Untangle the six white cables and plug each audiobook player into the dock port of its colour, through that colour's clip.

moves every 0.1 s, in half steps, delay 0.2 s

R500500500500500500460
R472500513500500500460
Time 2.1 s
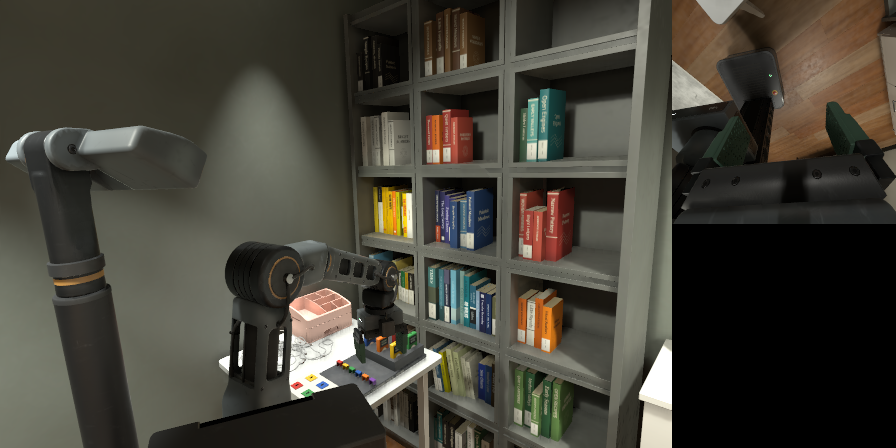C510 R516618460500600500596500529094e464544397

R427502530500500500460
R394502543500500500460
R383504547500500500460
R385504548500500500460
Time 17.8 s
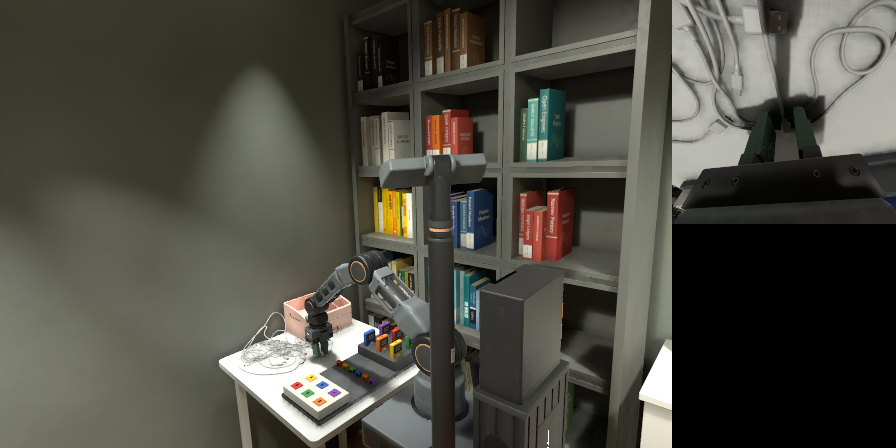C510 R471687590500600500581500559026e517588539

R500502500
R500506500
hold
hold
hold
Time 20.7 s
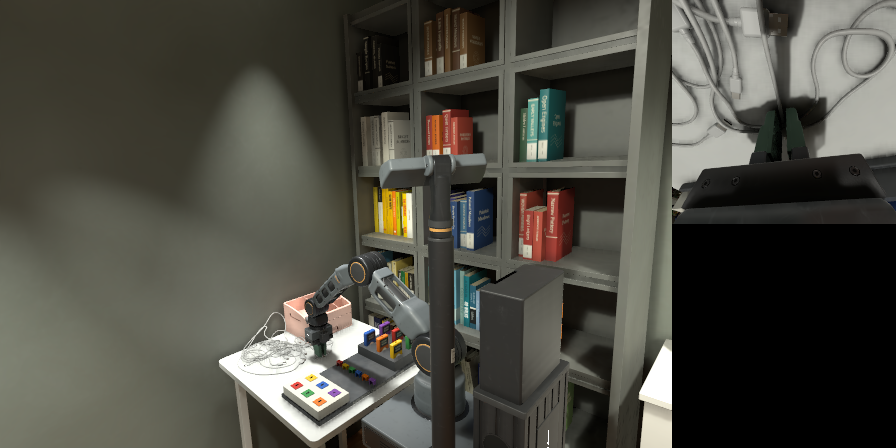C510 R471688591500600500581500559010e517589539

R505372504
R504374506500502500500
R506372505502502501500
R506374505504502502500
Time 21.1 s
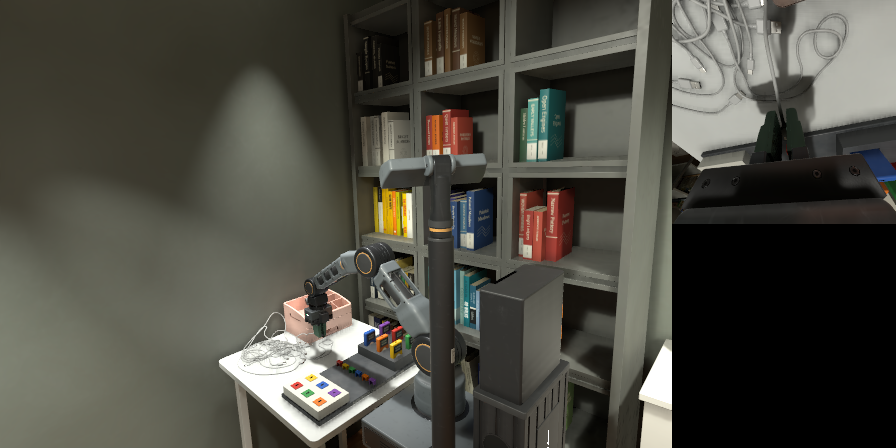C510 R472662592500600500581500558010e524578532

R506376507506502505500
R505374509513502510500
R506374511519502516500
R506372511523502517500
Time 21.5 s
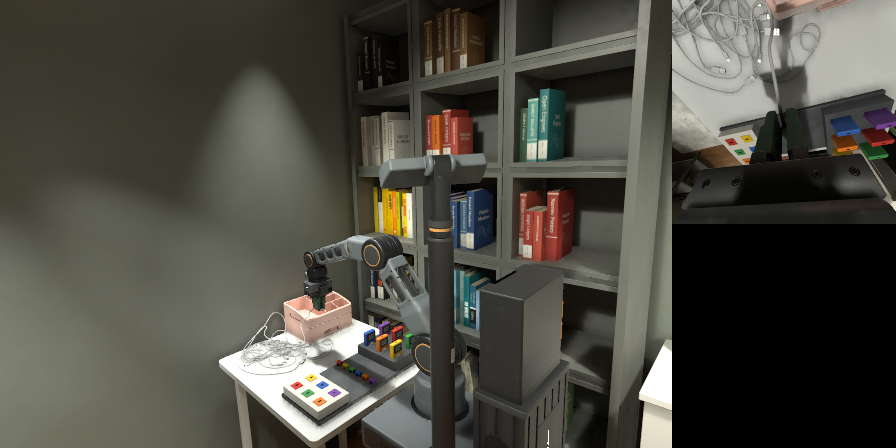C510 R473639593498600503582500557010e528573528

R504374511524502520500
R504374511526502521500
R503374512526502521500
R503382512526502521500
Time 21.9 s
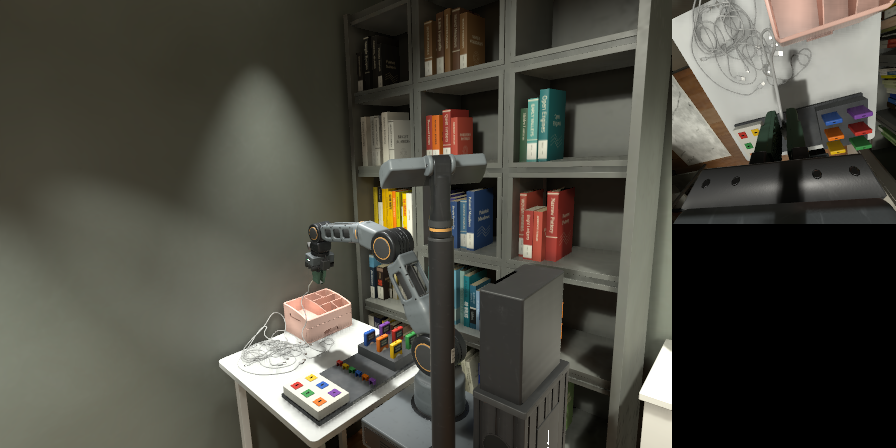C510 R474609595484597520583503556010e537565519

R504400511524502520500
R504434506516502512500
R501470503
R498494504502500501500
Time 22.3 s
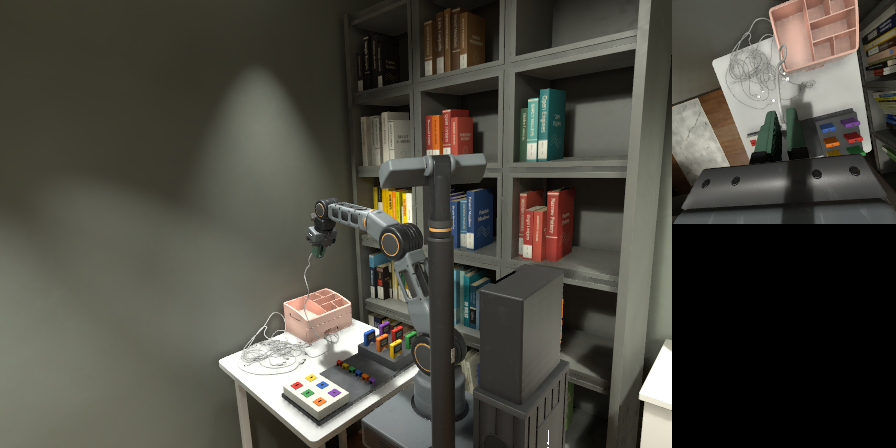C510 R475588597472590535583505555010e540562515

hold
hold
hold
hold
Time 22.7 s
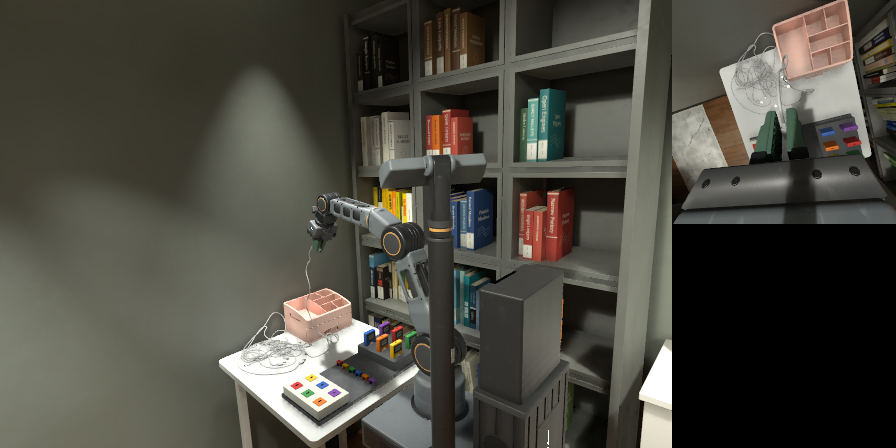C510 R475584598470588538583505555010e541562514

hold
hold
R540532505493504492500
R579566510485508484500
R599584515480508482500
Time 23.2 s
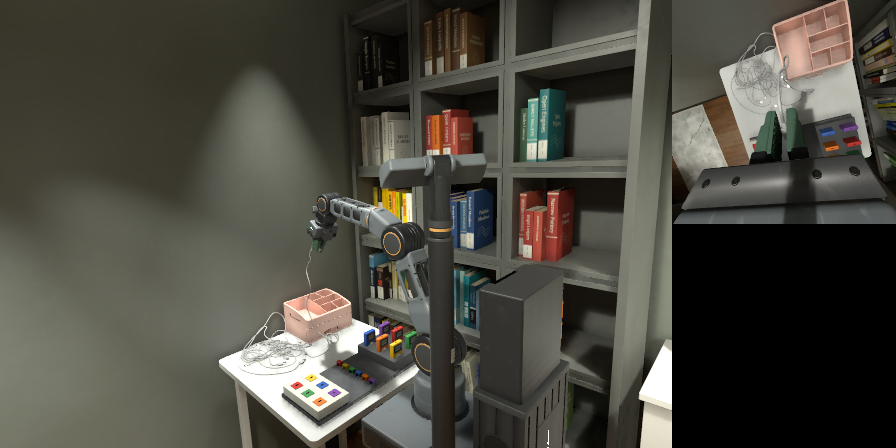C510 R475584598471588538583504555010e542562514

R593586514482508483500
R584594515481508484500
R578598516481506484500
R571602518478504485500
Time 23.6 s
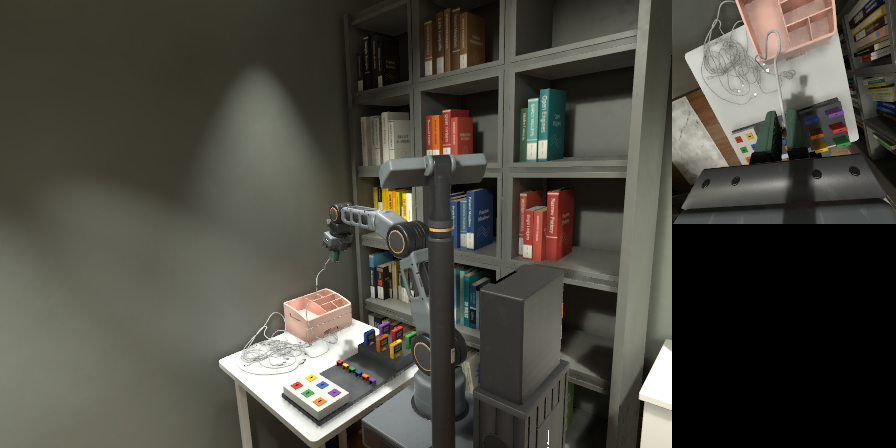C510 R492599601482594528586501550010e545561514

R562606518478504485500
R551610515477502487500
R536612512477500487500
R512616503482492492500
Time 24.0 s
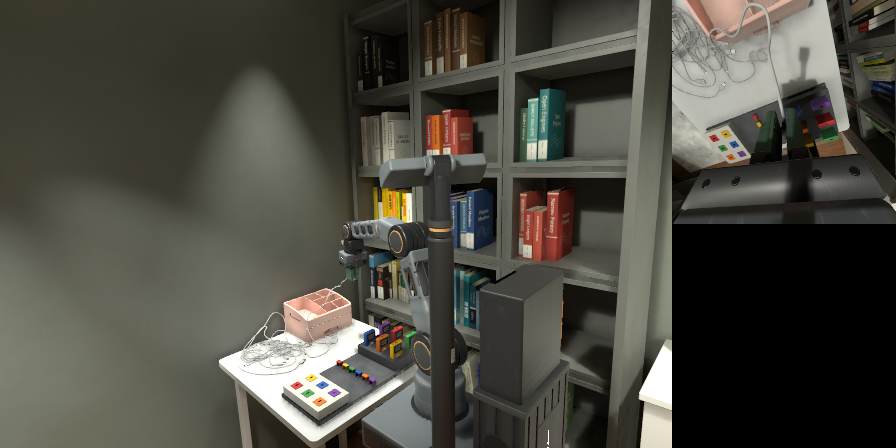C510 R508621604493599514588499547010e546563520

R485614493487484494500
R460606481495476497500
R443596476498474499500
R445574477500478500500
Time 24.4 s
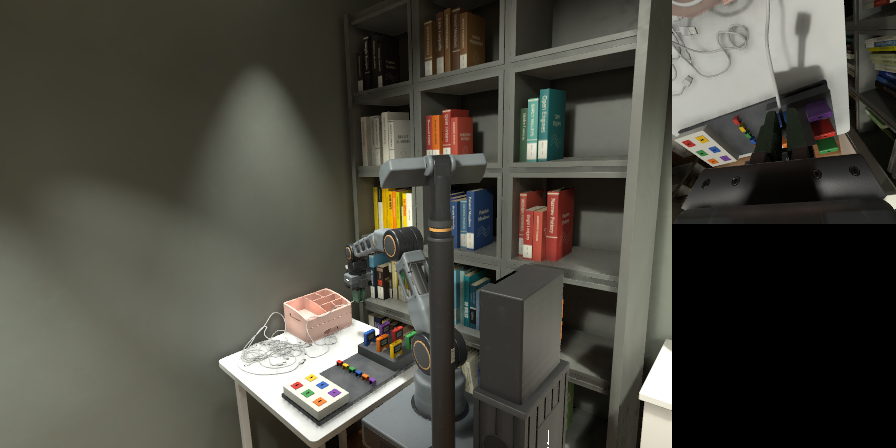C510 R511644605500600501586500552010e543569530

R458552481500482500500
R476526489
R491510496
hold
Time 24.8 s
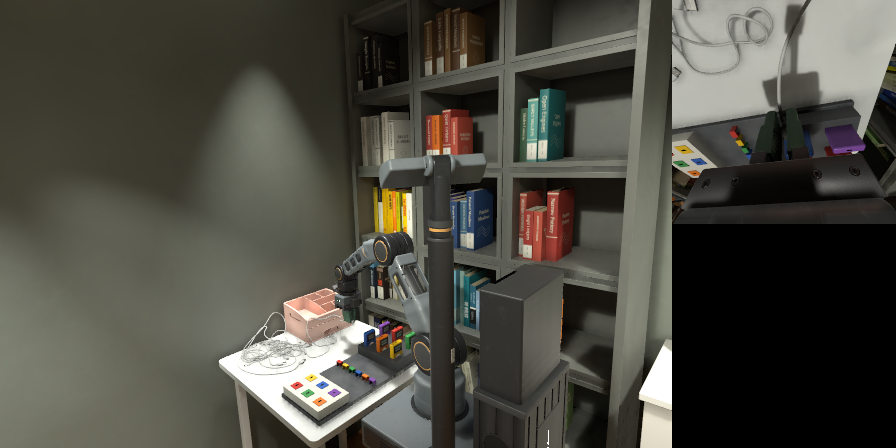C510 R500661601500600500576500565010e536573534

hold
hold
hold
hold
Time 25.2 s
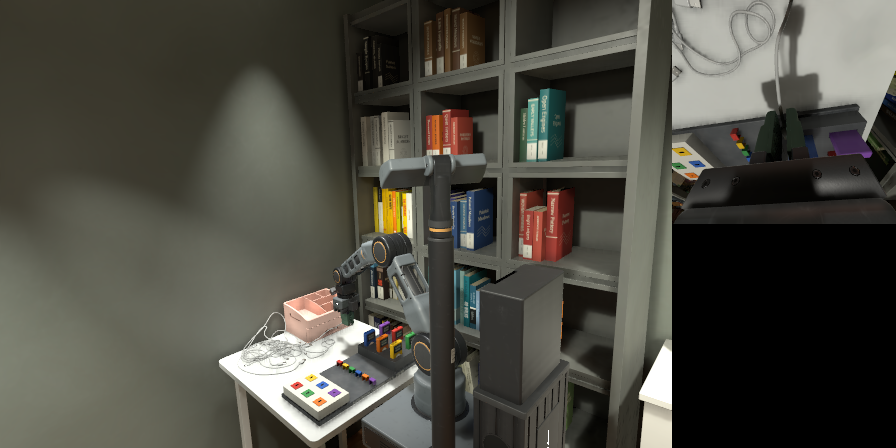C510 R499662600500600500575500566010e536573534

hold
hold
hold
hold
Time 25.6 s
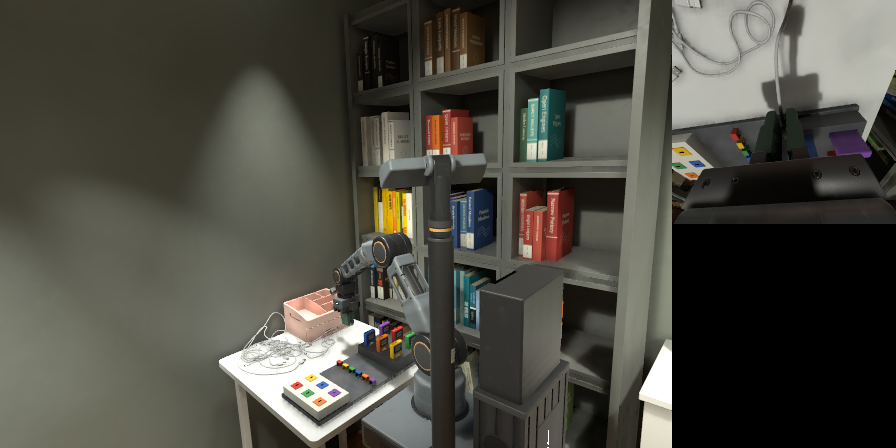C510 R499662600500600500575500566010e536573534

R462522487
R426544474
R407560468
R417560470
R445562470
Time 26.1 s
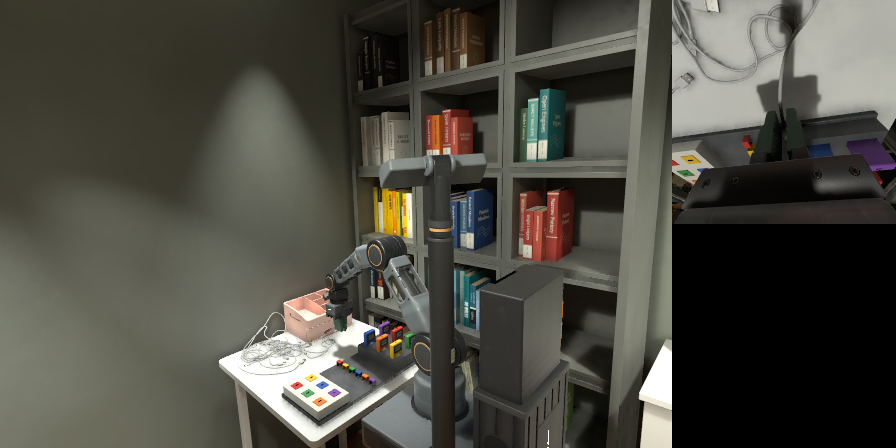C510 R490668597501600500575500566010e532575535

R474558470
R508546464
R528532458
R539524454
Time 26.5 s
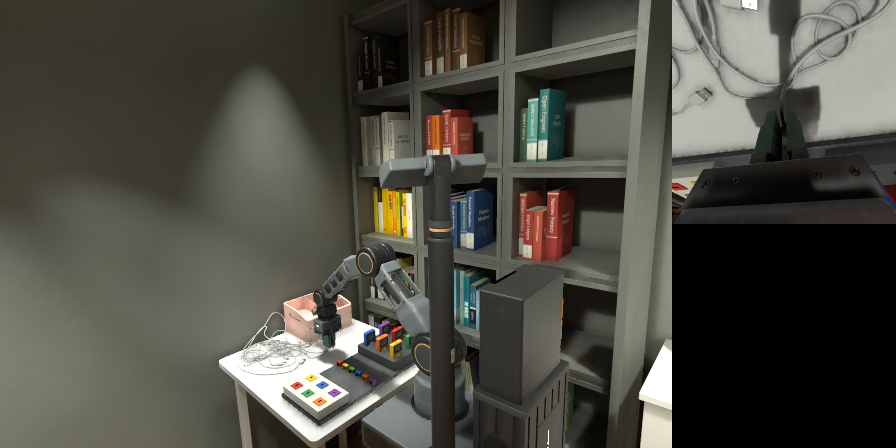C510 R480680590500600500575500566010e523581536

R537522458
R523514473
hold
hold
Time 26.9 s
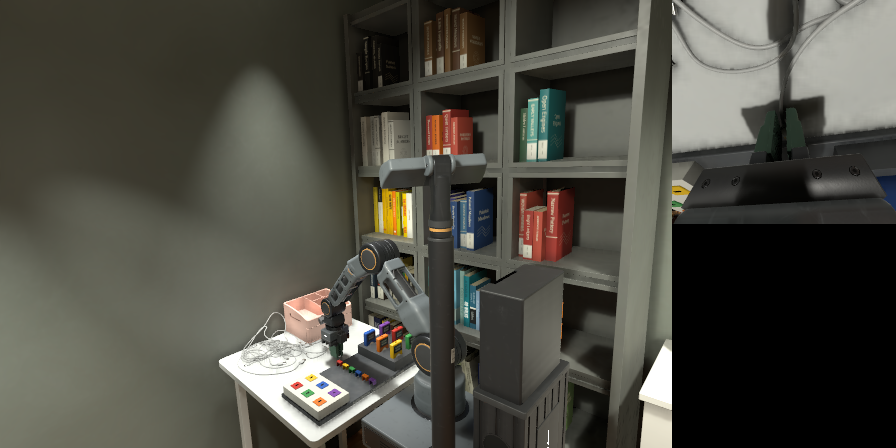C510 R487686581500600500575500566010e525578534

hold
R500506500500500500508
R500512500
R500516500
